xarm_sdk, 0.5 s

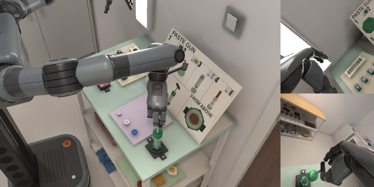R 541 -396 220, -2 -6 -100, -43 -90 6, 29, tips 16 24 123, 26 70 125, 6 69 124, -13 40 66. L 571 220 268, 0 0 -100, -100 0 0, 96, tips 17 13 122, 29 -106 123, 6 -107 125, -18 -107 121. Base. Camera 286 -934 1038, 21 61 -76, 95 -32 0
right.set_servo_cartesian([540.6, -396.3, 220.1, 176.6, -0.4, -25.4])
right.set_gripper_position(255)
right.move_thumb(16.4, 24.2, 123.2)
right.move_index(25.6, 69.7, 124.6)
right.move_middle(5.6, 69.5, 124.4)
right.move_ring(-13.1, 40.2, 66.2)
left.set_servo_cartesian([570.9, 220.2, 268.0, 179.9, -0.1, -90.0])
left.set_gripper_position(850)
left.move_thumb(16.9, 12.7, 122.0)
left.move_index(29.1, -106.0, 123.5)
left.move_middle(5.6, -106.9, 124.6)
left.move_ring(-18.0, -107.0, 121.0)
base.move(0.0, 0.0, 0.0)

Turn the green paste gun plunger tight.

right.set_servo_cartesian([539.1, -395.2, 219.2, 176.9, 0.2, 39.1])
right.set_gripper_position(256)
right.move_thumb(16.3, 23.6, 123.2)
right.move_index(25.5, 70.3, 124.6)
right.move_middle(5.6, 68.8, 124.3)
right.move_ring(-13.2, 40.3, 65.5)
left.set_servo_cartesian([570.6, 219.4, 268.2, 179.9, 0.0, -89.9])
